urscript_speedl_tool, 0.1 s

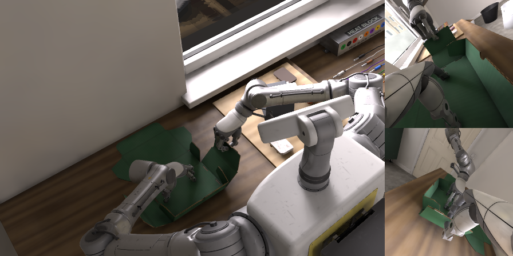R -10 1508 1207, -15 98 -10, -84 -18 -51, 0, tips 17 36 122, 20 51 122, 7 49 68, -12 47 60. L -175 1587 1105, 4 100 2, -69 4 -73, 104, tips 8 13 132, 25 -111 135, 7 -113 135, -11 -44 71. Base. Camera 2383, -6 75 66, 100 8 0

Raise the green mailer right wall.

speedl(in_tool([0.001, 0.009, -0.087, 0.00, 0.00, 0.00]), a=5) # right
rq_move(254) # right
set_thumb([0.000, 0.000, 0.000]) # right
set_index([0.000, 0.000, 0.000]) # right
set_middle([0.000, 0.000, 0.000]) # right
set_ring([0.000, 0.000, 0.000]) # right
speedl(in_tool([0.000, 0.000, 0.000, 0.00, 0.00, 0.00]), a=5) # left
rq_move(24) # left
set_thumb([0.000, 0.000, 0.000]) # left
set_index([0.000, 0.000, 0.000]) # left
set_middle([0.000, 0.000, 0.000]) # left
set_ring([0.000, 0.000, 0.000]) # left
set_base([0.000, 0.000, 0.00])
